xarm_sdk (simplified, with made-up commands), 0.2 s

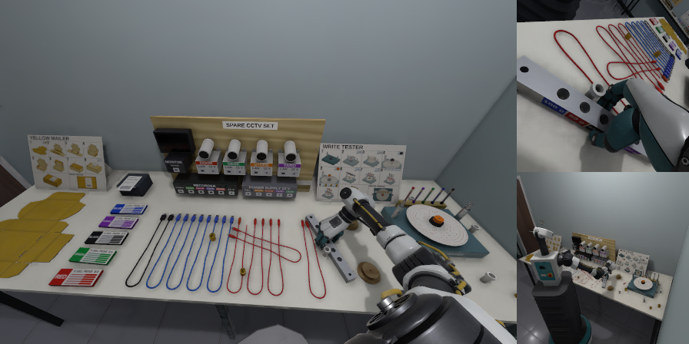R 321 -495 20, 0 0 -100, 15 99 0, 41, tips 15 19 124, 24 75 125, 6 74 125, -10 40 66, -21 39 60. Base. Camera 69 -45 738, 70 -35 -62, -45 -89 0
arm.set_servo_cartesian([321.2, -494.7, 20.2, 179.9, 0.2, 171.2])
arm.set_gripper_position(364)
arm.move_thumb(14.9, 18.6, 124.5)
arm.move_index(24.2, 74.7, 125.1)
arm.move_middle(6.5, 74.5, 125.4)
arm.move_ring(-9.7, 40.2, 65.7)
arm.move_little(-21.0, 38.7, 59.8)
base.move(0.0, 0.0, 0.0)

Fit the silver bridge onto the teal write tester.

arm.set_servo_cartesian([321.4, -494.7, 20.2, 179.9, 0.2, 171.2])
arm.set_gripper_position(295)
arm.move_thumb(14.9, 23.0, 124.4)
arm.move_index(24.2, 70.3, 125.1)
arm.move_middle(6.5, 69.6, 125.4)
arm.move_ring(-9.8, 40.3, 65.7)
arm.move_little(-20.7, 38.6, 59.8)
base.move(0.0, 0.1, 0.0)
